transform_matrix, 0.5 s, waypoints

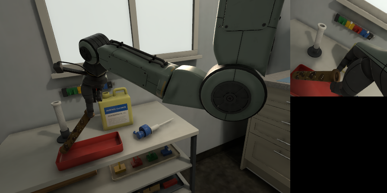R 539 123 193, 6 16 -99, 93 -37 0, 18, tips 19 31 148, 20 83 150, 8 53 76, -13 51 68. Camera 2 300 414, 71 -62 -33, -68 -73 -8
matrix: 0.365 0.929 0.060 0.539 0.915 -0.370 0.161 0.123 0.172 -0.004 -0.985 0.193; gripper: 0.018; thumb: 0.019 0.031 0.148; index: 0.020 0.083 0.150; middle: 0.008 0.053 0.076; ring: -0.013 0.051 0.068

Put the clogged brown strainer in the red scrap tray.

matrix: 0.363 0.930 0.058 0.534 0.916 -0.368 0.158 0.113 0.168 -0.004 -0.986 0.145; gripper: 0.004; thumb: 0.021 0.047 0.144; index: 0.022 0.066 0.146; ring: -0.013 0.051 0.067
